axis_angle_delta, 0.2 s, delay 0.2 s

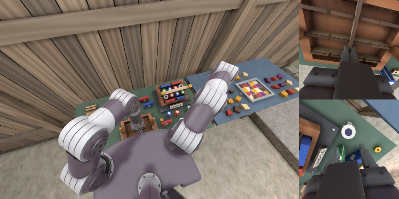R 313 -541 100, 0 0 -100, -72 -69 0, 57. L 257 -19 56, 0 0 -100, 0 -100 0, 5. Base. Camera 7 -24 906, 50 -16 -85, -31 -95 0

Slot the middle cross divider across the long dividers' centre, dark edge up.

right position: 0.0 0.0 0.0; rotation: 0.96 -0.27 -0.01 0.1
left position: -0.1 0.1 -0.7; gripper: 0.0
base: 0.0 0.0 0.0
